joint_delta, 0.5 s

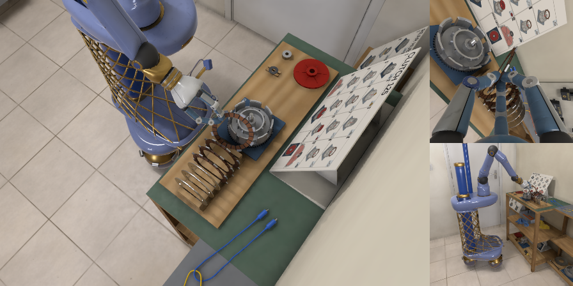R joints 78 32 48 130 -60 -22 73, 543 -175 986, 83 14 -55, 40 -82 40, 0, tips 0 -10 147, 6 3 145, -6 2 145. Torso joints 539. Base. Camera 858 -518 1838, -29 29 -91, 78 63 -5

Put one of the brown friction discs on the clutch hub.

R480525449510396392249513t500521488i489483487m511482487
